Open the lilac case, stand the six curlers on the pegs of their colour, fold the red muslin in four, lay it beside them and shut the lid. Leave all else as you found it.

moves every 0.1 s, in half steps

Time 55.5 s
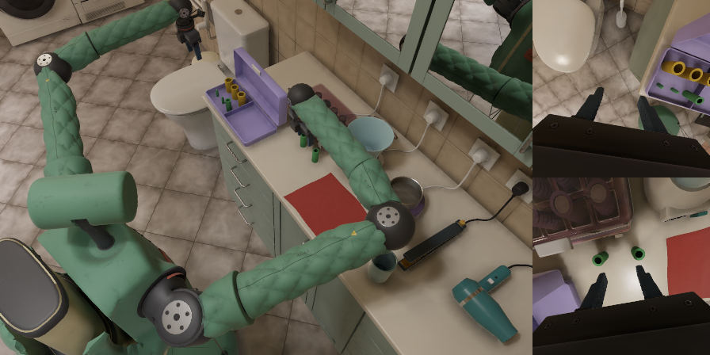C554 R527769482512599507553500415051e564710358 L416756591507600505560500420060e304717522

R554510463
R527504480
hold
hold
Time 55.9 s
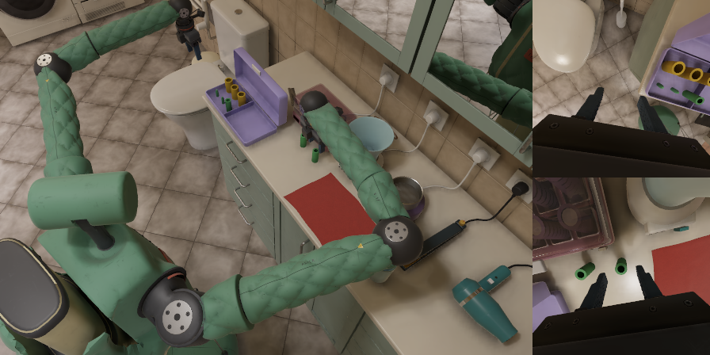C554 R534771477512599507553500415051e567712352 L416756591507600505560500420060e304717522

hold
R500496496
hold
hold
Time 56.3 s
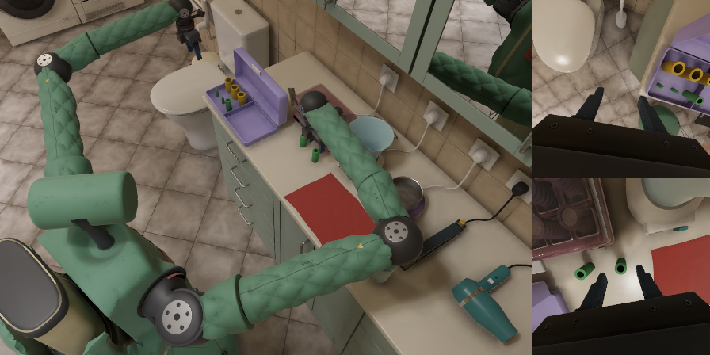C554 R534771477512599507553500415051e567712352 L416756591507600505560500420060e304717523

R497496496
hold
hold
hold
R503512499e498504512
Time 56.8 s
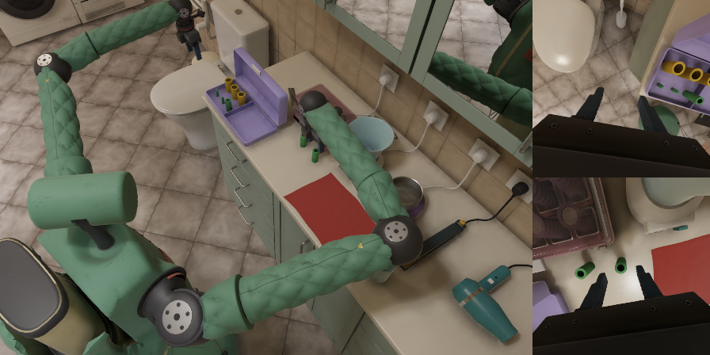C554 R534771477512599507553500415051e567712352 L416756591507600505560500420060e304717523

R504528502
R501538503
R500542500
R501536498
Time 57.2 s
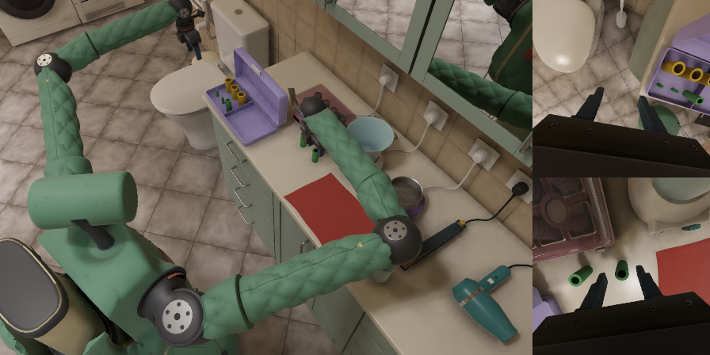C554 R534779478512599507553500415051e567714353 L416756591507600505560500420060e304717523

R499528497502500501462
R499514497
hold
hold
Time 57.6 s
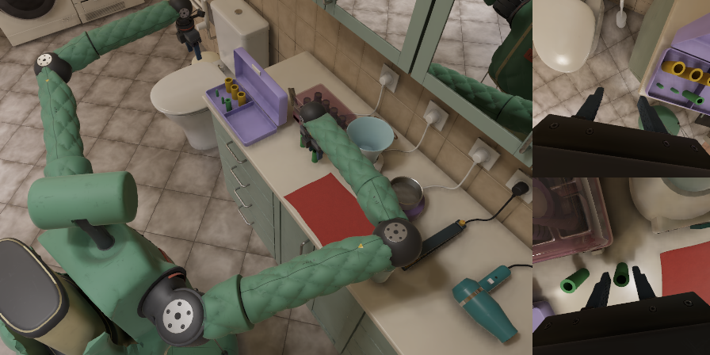C554 R534783478511599508553500415028e568717353 L416756591507600505560500420060e304717522

hold
hold
R499492497
R499468497
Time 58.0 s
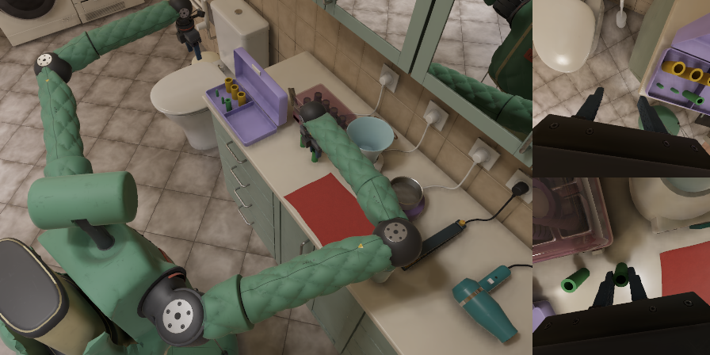C554 R534782478511599508553500415024e568716353 L416756591507600505560500420060e304717522

R494444503
R461440527e479472548
R423454554e466472584
R404466573e457480606
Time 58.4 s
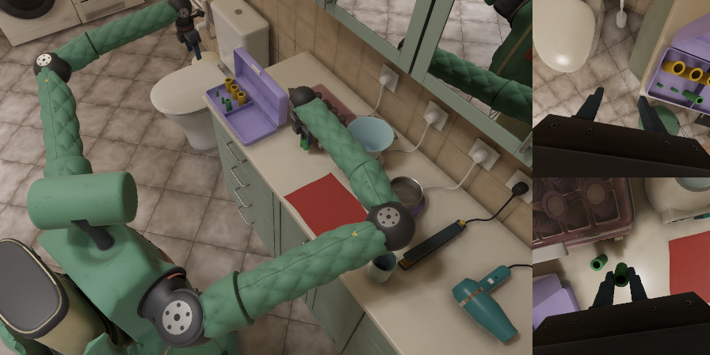C554 R523771486511599507553500415024e564710361 L416756591507600505560500420060e304717522

R399474577e451488612
R401478574e447490608
R396476576
R396476576
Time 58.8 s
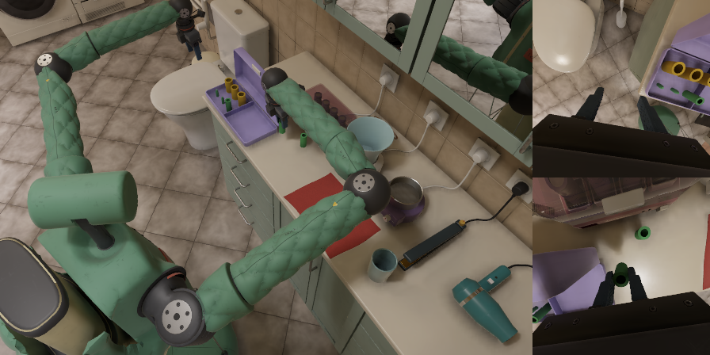C554 R501767503511599507553500415024e553706382 L416756591507600505560500420060e304717523

R396478576
R398480575e424496602
R396478576e415494602
R398476575
